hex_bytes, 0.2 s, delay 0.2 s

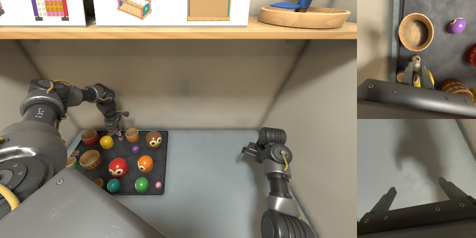R 371 636 354, 0 100 0, 88 0 -48, 110. L -380 654 584, 0 100 0, -4 0 -100, 18. Base. Head 29 43. Camera 737, 0 68 73, 100 0 0

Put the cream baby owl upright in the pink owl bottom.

8008008008008008000007FD7F68057F38087E4FFF800800800800800
